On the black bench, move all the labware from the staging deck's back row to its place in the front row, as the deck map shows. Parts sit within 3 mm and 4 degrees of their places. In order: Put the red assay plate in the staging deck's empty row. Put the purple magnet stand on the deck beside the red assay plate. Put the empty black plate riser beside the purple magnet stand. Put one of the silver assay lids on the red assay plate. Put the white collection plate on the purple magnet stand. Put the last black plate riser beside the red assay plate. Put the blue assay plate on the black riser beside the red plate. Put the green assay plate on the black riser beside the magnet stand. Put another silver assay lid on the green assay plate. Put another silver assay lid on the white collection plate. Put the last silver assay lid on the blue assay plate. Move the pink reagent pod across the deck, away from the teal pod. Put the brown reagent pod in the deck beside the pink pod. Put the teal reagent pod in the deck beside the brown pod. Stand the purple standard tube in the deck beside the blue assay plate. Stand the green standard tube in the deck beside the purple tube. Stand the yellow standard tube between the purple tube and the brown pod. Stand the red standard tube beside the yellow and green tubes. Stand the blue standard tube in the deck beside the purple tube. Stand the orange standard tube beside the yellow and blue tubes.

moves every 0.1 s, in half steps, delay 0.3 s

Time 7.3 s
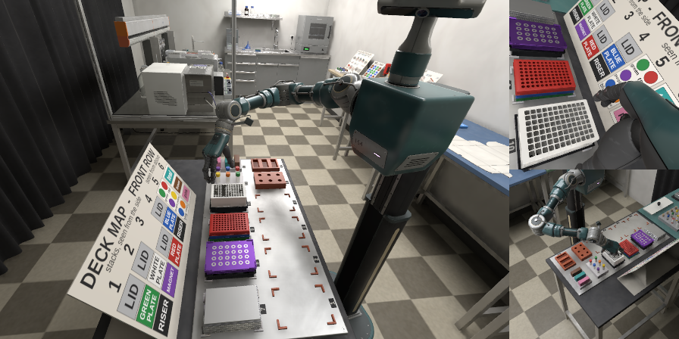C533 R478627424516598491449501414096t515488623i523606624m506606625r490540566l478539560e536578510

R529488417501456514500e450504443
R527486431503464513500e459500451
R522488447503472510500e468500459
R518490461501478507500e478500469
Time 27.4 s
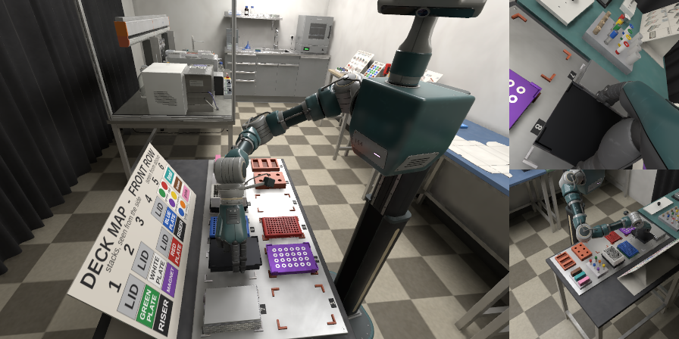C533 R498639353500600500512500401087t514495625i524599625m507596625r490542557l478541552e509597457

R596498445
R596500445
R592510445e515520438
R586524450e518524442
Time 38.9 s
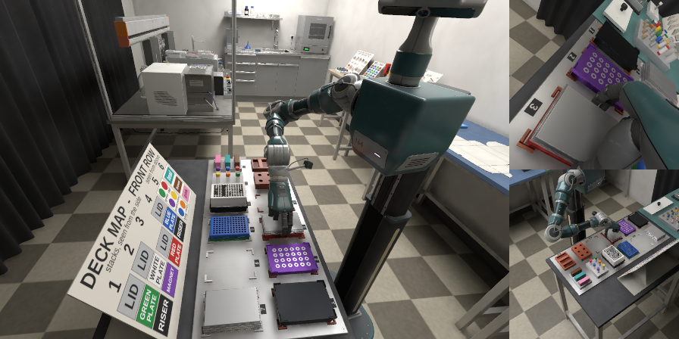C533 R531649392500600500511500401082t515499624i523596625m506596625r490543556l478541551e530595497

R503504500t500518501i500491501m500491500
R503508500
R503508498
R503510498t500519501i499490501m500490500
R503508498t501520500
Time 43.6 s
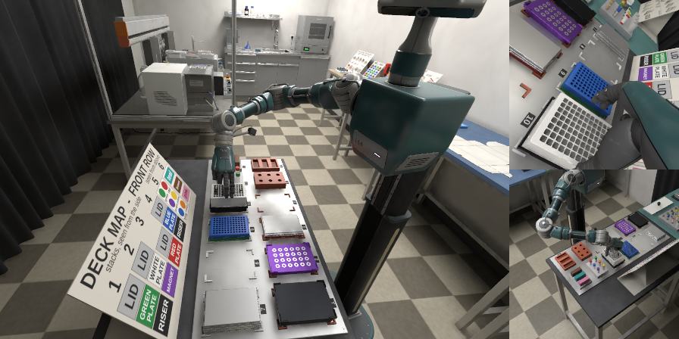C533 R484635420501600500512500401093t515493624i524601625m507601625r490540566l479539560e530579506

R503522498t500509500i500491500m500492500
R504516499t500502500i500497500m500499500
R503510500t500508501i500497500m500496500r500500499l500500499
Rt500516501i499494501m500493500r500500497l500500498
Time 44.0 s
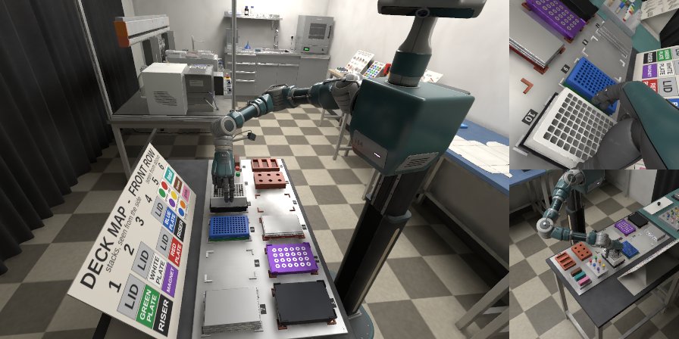C533 R484640420501600500512500401089t515495624i524598626m507600625r490540566l479539560e530580505

Rt501527499i499487501m499486499l501500497
Rt501525499i499486501r500500497
Rt501525499i499486501m500487499r500500497l501501497
R503498498
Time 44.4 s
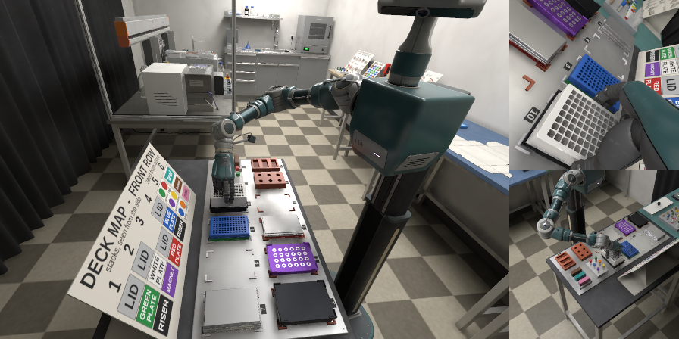C533 R484642420501600500512500401078t515502625i524595626m507595625r490540564l479539558e530581505

R503486498r500500497l500500498
R507474492l500500498
R523470471r500501497l500500498
R545478447
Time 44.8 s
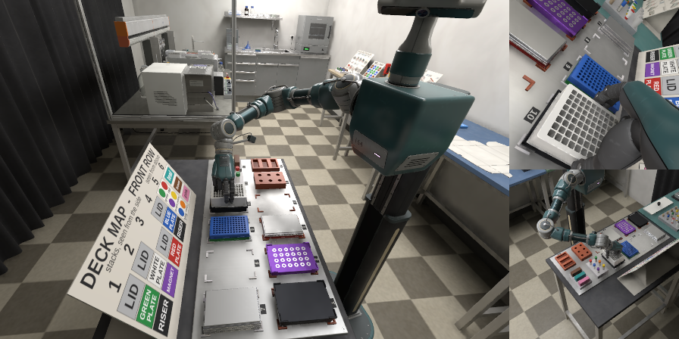C533 R484642420501600500512500401077t515502625i524594626m507594625r490540560l479540555e530581505

R562486426l500501498
R570494417
R574498413r499501499
R576498412
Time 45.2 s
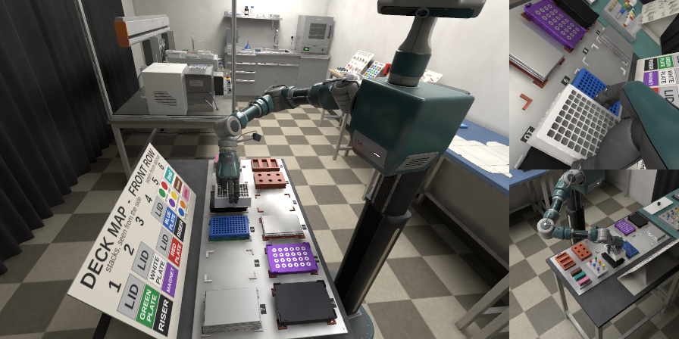C533 R490637413501600500512500401077t515502625i524594626m507594625r490541557l479540553e529580504

R574498413r500501499l500501499
R574498413e471532447
R574500413e470534439
R574498413
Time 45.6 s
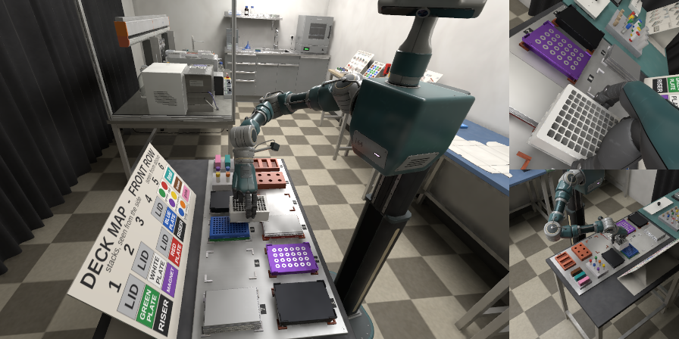C533 R505636396500600500512500401077t515502625i524594626m507594625r490542557l478541551e525586498

R574498413
R574498413
R573500418
R566502425
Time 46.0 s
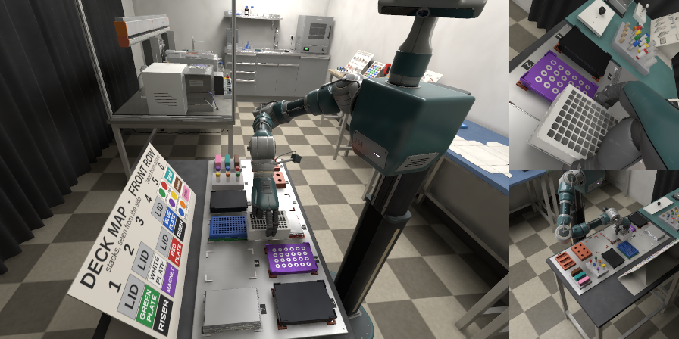C533 R520636378500600500512500401077t515502625i524594626m507594625r490542556l478542551e518593485

R546514449
R525526470
R510522490
hold
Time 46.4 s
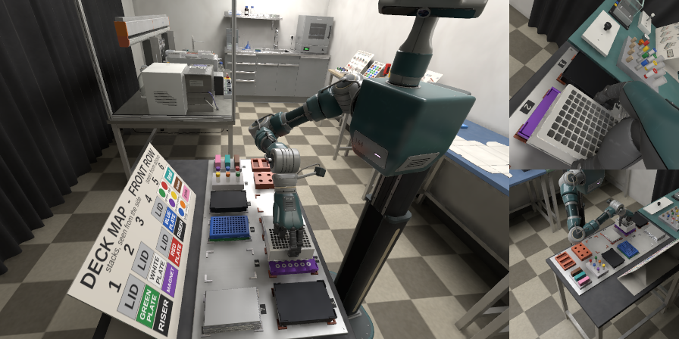C533 R533637362501600500512500401077t515502625i524594626m507594625r490542556l478542551e515602467

hold
R503502500
R502506503
R502510503
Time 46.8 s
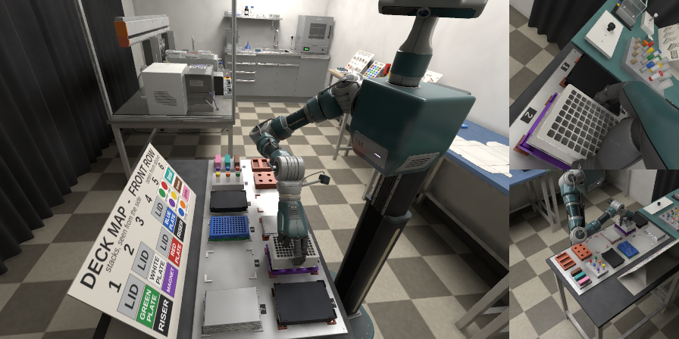C533 R535640360500600500511500401077t515502625i524594626m507594625r490542556l478542551e516605463

R503510500
R502510499
R502508499
hold
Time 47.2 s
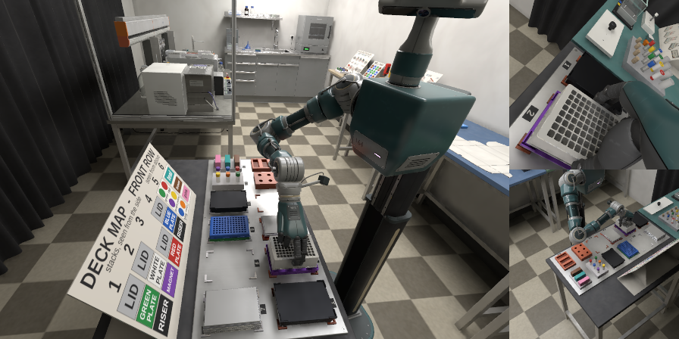C533 R535642361501600500512500401077t515502625i524594626m507594625r490542556l478542551e517606464

hold
Rt500518500i500490501m499490500r500501500
Rt500506500i500497500m500497500
R503498498t500499500i500501500m500501500r500499500
R503494498t500499500i500501500m500501500r500499500
R503474498t500499500i500502500m500502500
R503450500t500501500i500500501m501500500
R500420503t500498500i500502500m500502500
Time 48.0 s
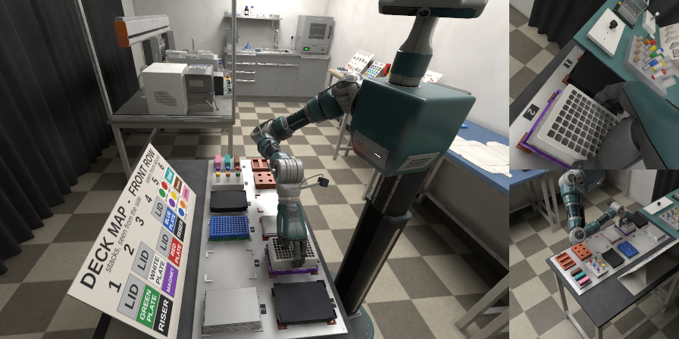C533 R535643361501600500511500401079t515501625i524595625m506595625r490542556l478542551e517606464

R493406511t500497500i500501500m500502500r500499502l500499501
R472420535t500496500r500499504l500499503
R450446562l501498506
R435472582i500501500r500499506l500500504
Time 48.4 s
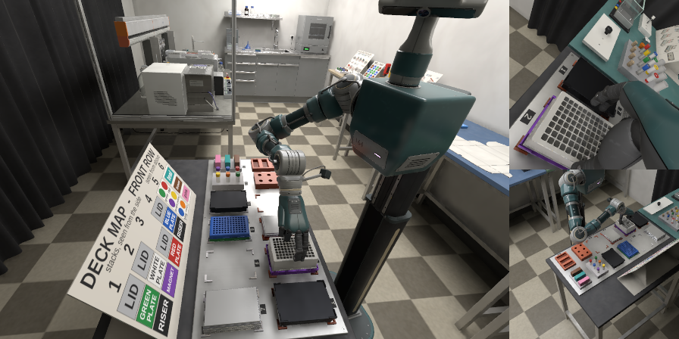C533 R535634361500600500511500401082t515500625i524597626m507597625r490542556l478542550e514603463

R431488587t500499500l500500502
R431500587r499500504l500500502
R432502584r500500502
R432506584r500500502
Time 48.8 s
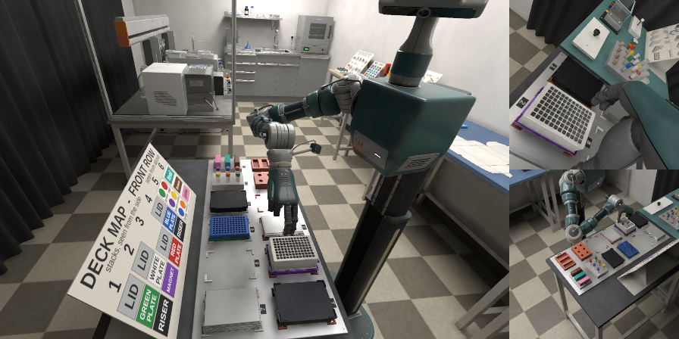C533 R525621372500600500512499401087t515496624i524598626m507598625r491540561l478540556e513593475

R430510586l500500502
R431516587
R433522586
R435532582l501499501
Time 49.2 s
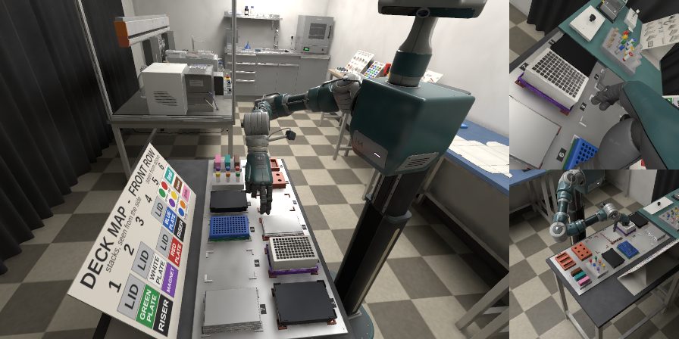C533 R511622390500600500512500401089t515495624i524599626m507598625r490540565l478540557e520586493

R437542578e526482530
R446560568
R456572555
R478570533
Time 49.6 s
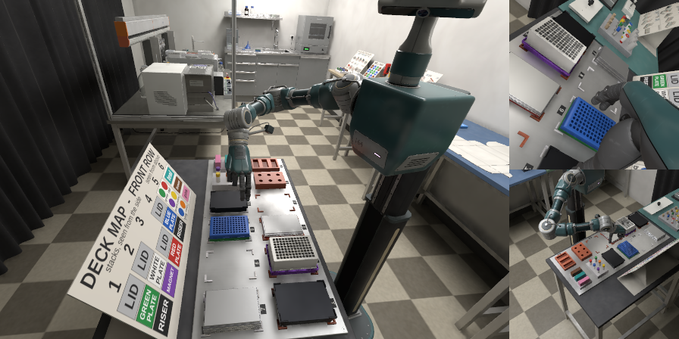C533 R496626408501600499512499401089t515495624i524599626m507598625r490540566l478539559e528580503

R491554515
R501530502
hold
hold
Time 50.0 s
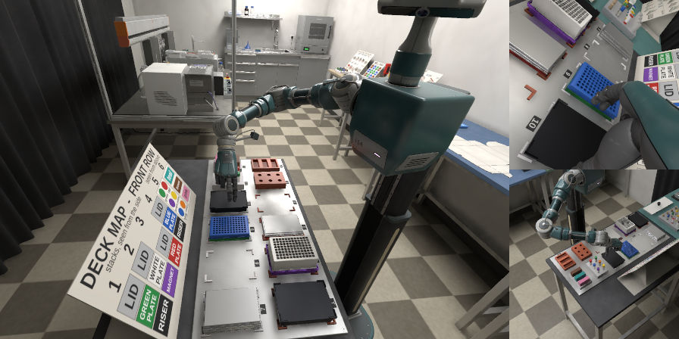C533 R487640420501600500512499401089t515495624i524599626m507598625r490540566l479539560e531581506

R502498499
R502500499
R502510499
R502520499
R502530499501502502500
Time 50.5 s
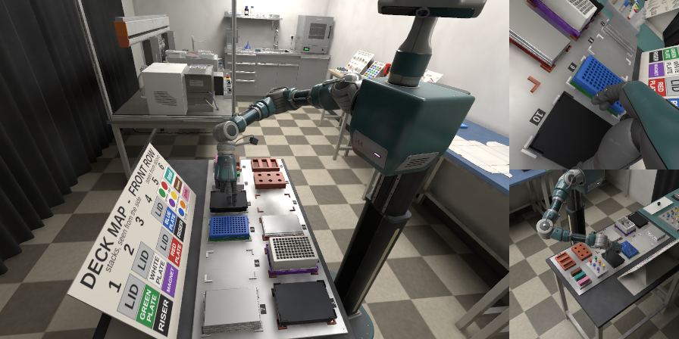C533 R486644420501600500512500401089t515495624i524599626m507598625r490540566l479539560e531583505

R502532499
R504528499
R503520500
R503510500i499498500
